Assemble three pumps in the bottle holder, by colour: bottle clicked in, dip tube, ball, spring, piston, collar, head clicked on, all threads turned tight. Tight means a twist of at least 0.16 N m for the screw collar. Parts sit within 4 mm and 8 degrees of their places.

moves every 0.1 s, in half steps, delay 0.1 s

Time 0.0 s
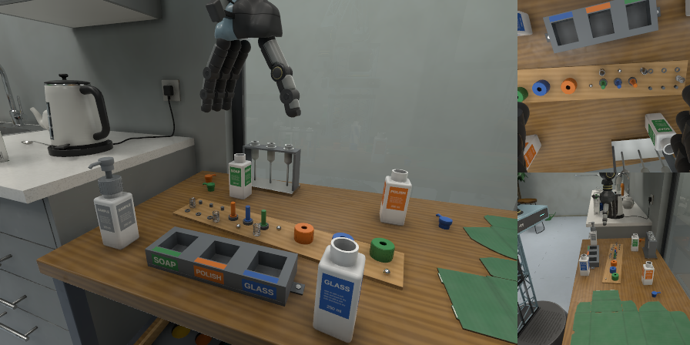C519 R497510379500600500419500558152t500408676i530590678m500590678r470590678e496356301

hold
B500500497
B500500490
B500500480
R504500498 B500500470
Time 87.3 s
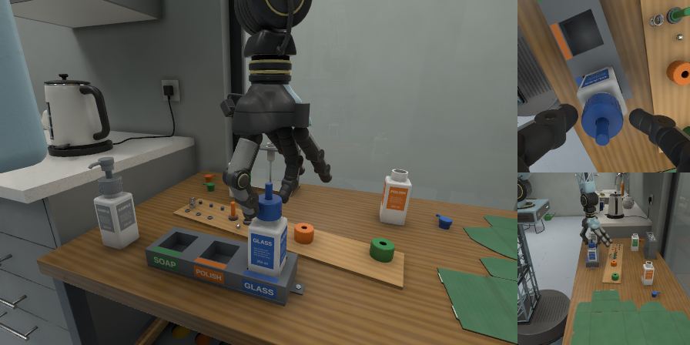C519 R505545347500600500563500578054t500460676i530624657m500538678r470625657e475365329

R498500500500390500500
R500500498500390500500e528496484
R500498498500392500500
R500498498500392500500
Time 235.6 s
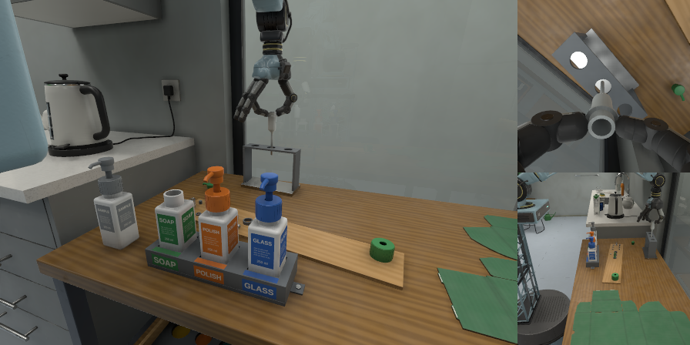C519 R511519460500600500406500466025t500473658i530604672m500521661r470603673e480400357

R459448419e474400441
R448466402i500497501e471400435
R445478392e469408432
R445482392i500497501e469416432
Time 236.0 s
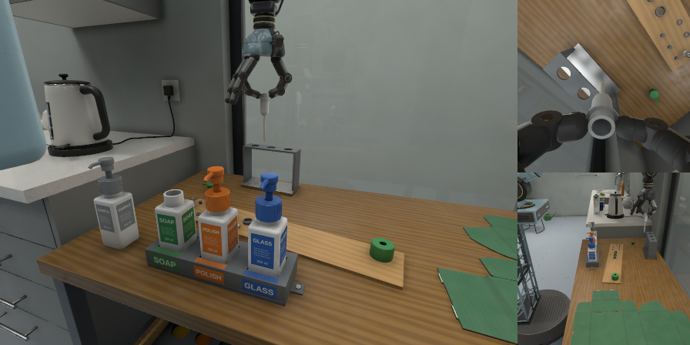C519 R503510445500600501406501466025t500473658i530600674m500521661r470599675e476384347

R445486392i500496502e471424433
R443490393e471430433
R443496391e471438435
R445500390e471444435
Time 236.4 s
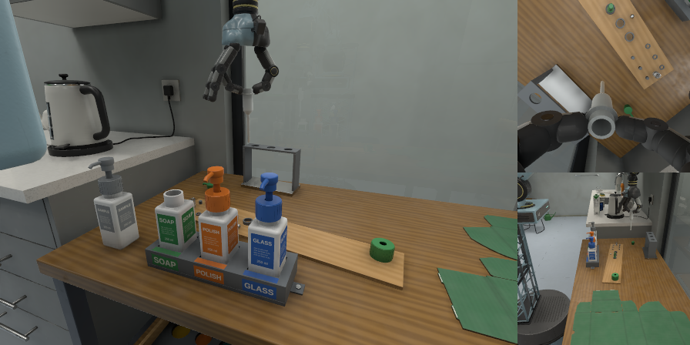C519 R492507423501600501406501466025t500473658i530595676m500521661r470599675e469367333

R445500392e471450437
R443502393e473454437
R443506393e474458441
R445510392e474462443
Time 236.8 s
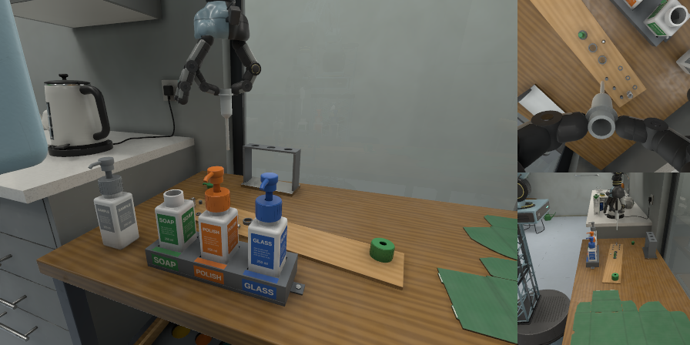C519 R480507401500600501406501466025t500473658i530595677m500521661r470599675e463356319

R445514394e475468447
R445518394e477472451
R448520398e480476454
R453520405e483480462
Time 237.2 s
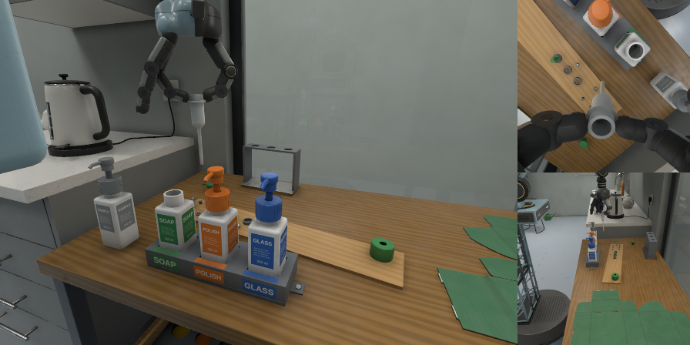C519 R468510378500600501406501466025t500473658i530594677m500521661r470599675e458349307

R464522430e487490480
R476522457e492498497
R489516481
R497506494
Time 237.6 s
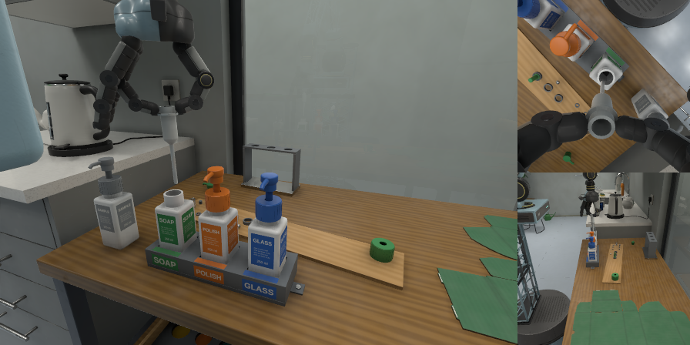C519 R461514363500600500406501466025t500473658i530595677m500521661r470599675e455346302

hold
hold
hold
R500518502
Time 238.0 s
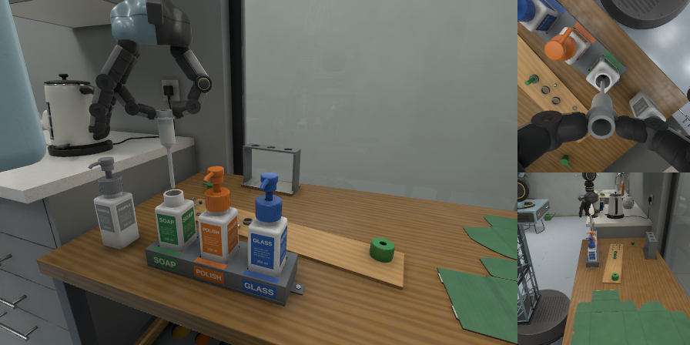C519 R460515362500600500406500466025t500473658i530595677m500521661r470599675e455346303

R500536502502500502500
R500554502
R500560500
R500564498
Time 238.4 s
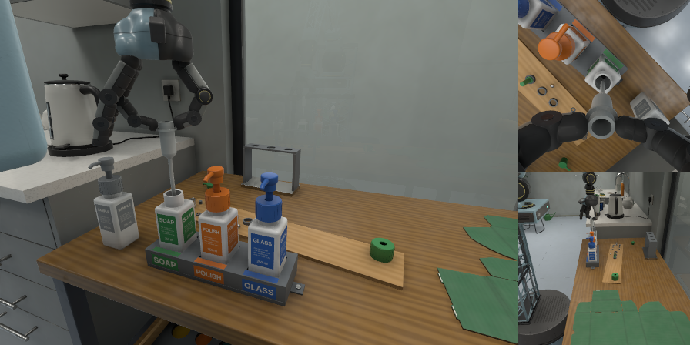C519 R460521363499600501406500466025t500473658i530594677m500521661r470599675e456349309

R500564500
R502556500
R502544500
R500524500
